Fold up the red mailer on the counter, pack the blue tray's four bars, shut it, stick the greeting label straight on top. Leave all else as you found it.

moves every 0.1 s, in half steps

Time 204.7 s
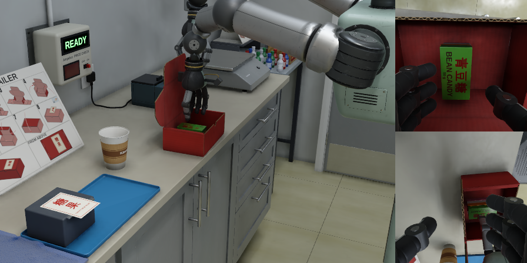C522 R499620701494596475594497465056t500463645i523536647m500536647r477536647e578541688 L501648656499600501456501410055t500537645i523464647m500464647r477464647e525557588

L502422432506544499500
L501426424506552497500
L493434427508556497500
L486440436508558499500
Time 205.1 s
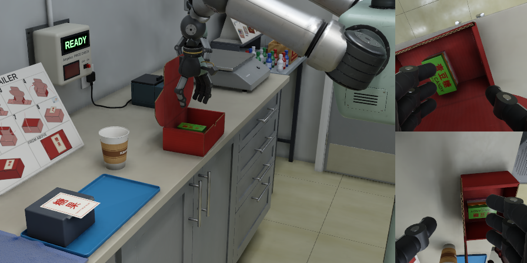C522 R499619700494597475594497465056t500463645i523536647m500536647r477536647e578541688 L500632641501600508424506435055t500537645i523464647m500464647r477464647e517541567

L475450447508558501500
L466458459510558501500
L455468468512560503500
L446474475512562503500e500484474
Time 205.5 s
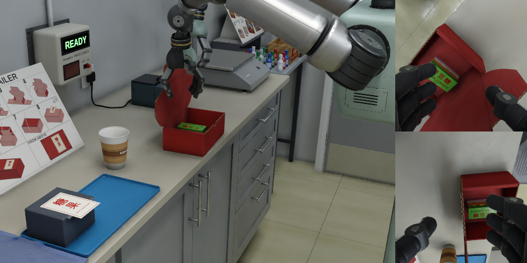C522 R499619701494597475593497465056t500463645i523536647m500536647r477536647e578541688 L491624633504599515403507476055t500537645i523464647m500464647r477464647e515534553

L442480480512562503500e503488488
L439480482514560505500
L439480482514562505500
L443478485514560505500e493516505
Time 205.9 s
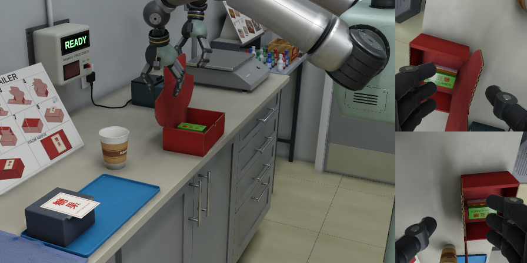C522 R499619700494597475594497465056t500463645i523536647m500536647r477536647e578541688 L477619630509597522403504523055t500537645i523464647m500464647r477464647e515532550

L463484488510542505500e491522507
L489496493e495514508
L500498498
hold
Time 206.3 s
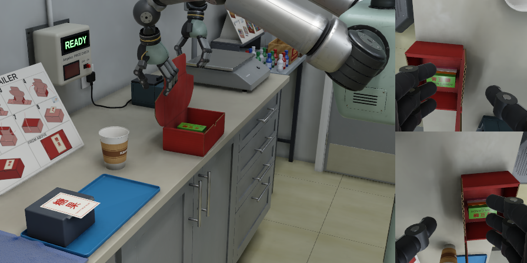C522 R499619700494597475594497465056t500463645i523536647m500536647r477536647e578541688 L473618629510597523406502535055t500537645i523464647m500464647r477464647e514534550

Rt500501500i500499500m500499500r500499500 L504500500t500499500i500501500m500501500r500501500
R505510492t500505500i500495500m500495500r500495500 L504510504t500495500i500505500m500505500r500504500
R505522484500500502500t500508500i500492500m500492500r500492500 L503522508502500500500t500492500i500508500m500508500r500508500
R506528482502500502500t500511500i500490500m500489500r500490500 L503528510t500489500i500511500m500510500r500510500
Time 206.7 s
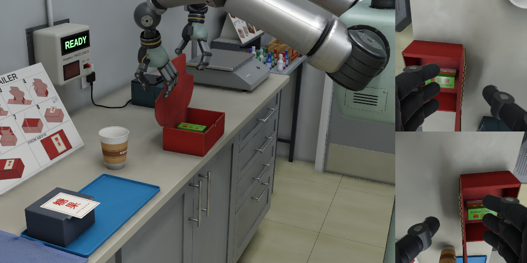C522 R500623699493597475594498465046t500467645i523531647m500531647r477531647e579542690 L474622631510597524406501535045t500533645i523469647m500470647r477469647e514535551

R506528482502500502500t500512500i500489500m500489500r500489500 L505528511500500502500t500488500i500511500m500511500r500512500
R506526482t500512500i500488500m500488500r500488500 L505526511t500488500i500512500m500512500r500512500
R505522486500500502500t500512500i500488500m500488500r500488500 L505524509t500488500i500512500m500512500r500512500
R503520488t500503499i500498499m500498499r500498499 L505522507t500495499i500503499m500503499r500502499
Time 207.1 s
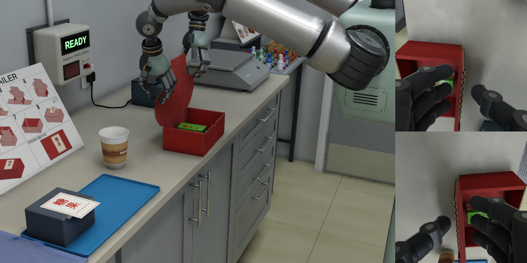C522 R500628696492597475594499465019t500481645i523517647m500517647r477518647e581544694 L474628633510597524406501535018t500519645i523483647m500483647r477483647e513539553

R503520490t500510497i500495498m500495498r500495498 L504518504t500499500i500502500m500501500r500501500
R503518492t500503500i500497500m500497500r500497500 L502516502t500498500i500503500m500503500r500503500
R503516492t500503501 L502516502t500496499i500502500m500502500r500501500
R503510494t500499501i500500501m500501501r500500501 L504510500t500487495i500506498m500506498r500506498
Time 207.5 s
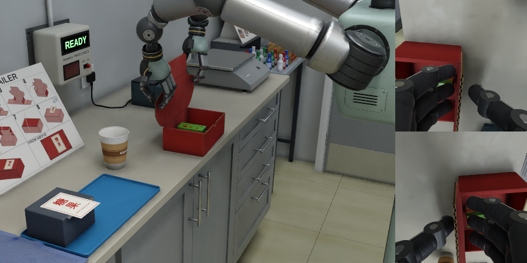C522 R500632695492597475594499465013t500484645i523515646m500514647r477515646e581546695 L474631634510597524406501535015t500517645i523485647m500485647r477484647e512541555

Rt500508498i500497499m500496499r500497499 Lt500498500i500502500m500502500r500502500
Rt500515494i500493497m500492497r500493497 Lt500498500i500502500m500502500r500501500
Rt500513495i500494498 Lt500494498i500505499m500504499r500504499
Rt500495502i500501501m500502501r500501501 Lt500502501i500499500m500500501r500501500
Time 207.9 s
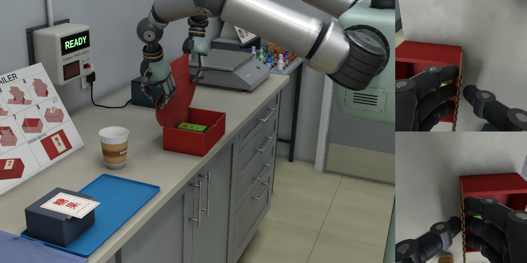C522 R500633695492597475594499465000t500493642i523511645m500510645r477510644e581546695 L475632634509597524406501535004t500510643i523489646m500489646r477488646e512542554

Rt500491503 Li500499501m500499501r500500501
Rt500491503i500502502m500504502r500503502 Li500498501
R504496500t500496502i500501501m500502501 L502500500
Rt500499500
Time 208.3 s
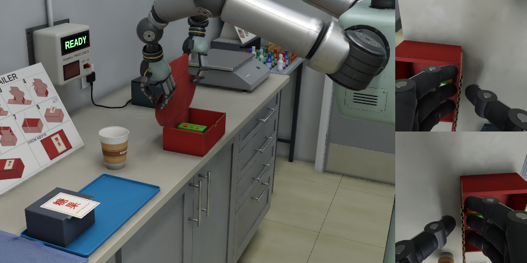C522 R500632695492597475594499465012t500484645i523513647m500513647r477513647e581546695 L474632635509597524406501535009t500514644i523487647m500487647r477487647e512542555

Rt500501500
Rm500499500 L502498498
hold
Rt500503500i500496500m500496500r500497500 Lt500498501i500503500m500504500r500503500
Rt500506500i500494500m500494500r500495500 Lt500496501i500506500m500506500r500505500
Ri500494500m500494500r500495500 Lr500506500
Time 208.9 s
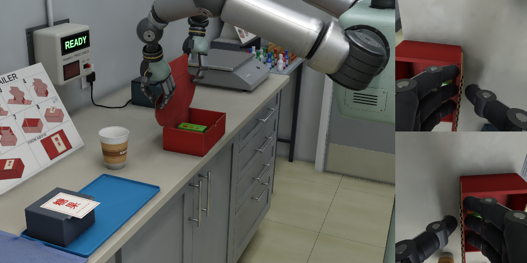C522 R500632695492597475594499465007t500486645i523512647m500511647r477512647e581546695 L474632635509597524406501535007t500514645i523489647m500489647r477488647e512542555

Rt500506500i500494500m500494500r500495500 Lt500495500i500506500m500506500r500506500
Rt500501500i500498500r500495500 Lt500494500m500501500r500501500
Rt500505497i500497498m500497498r500499499 Lt500496498i500502499m500502499r500502499
Rt500509495i500495497m500496497r500498498 Lt500493496i500503498m500504498r500504498
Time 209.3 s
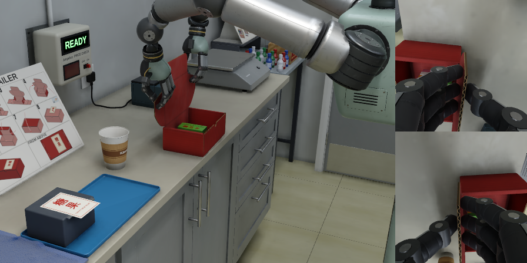C522 R500632695492597475594499465000t500489646i523508648m500507648r477506647e581546695 L474632635509597524406501535000t500510646i523493647m500492648r477491647e512542555

Rt500512494i500494497m500495497r500497498 Lt500490494i500505497m500507497r500507497
hold
Lt500490495i500506497m500507497r500507497
L502496496502498500500i500505498
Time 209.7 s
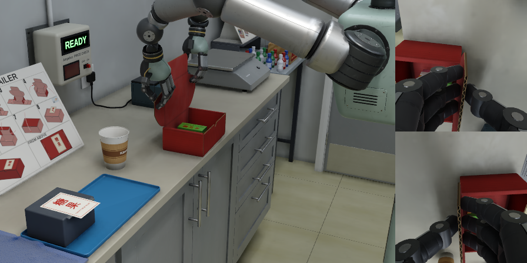C522 R500633695492597475594499465000t500490645i523508647m500507647r477506646e581546695 L474632635510597524406501535000t500509645i523494646m500493647r477492647e512542555

R509496495500512502500m500494497 L506496497502488502500
R513498491500528502500 L511498495500474502500
R515498491500536500500 L516496496500468500500
R515498491500538500500 L516496496502466500500
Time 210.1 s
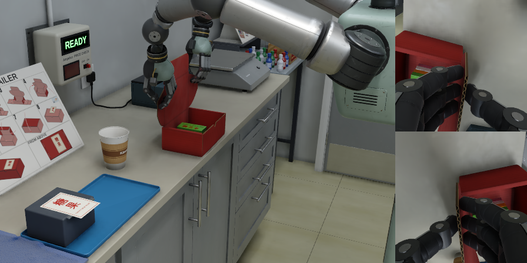C522 R502633694486597478584499446000t500490645i523506646m500507646r477507646e586547700 L476632634504597526401500516000t500510645i523495646m500493647r477492647e511542551

R513498489500538500500 L514498495502466500500
R513498487500536500500 L514500495500466500500
R513498487500536500500r500494498 L516498498500464500500
R511498487500536500500 L516498500500464502500
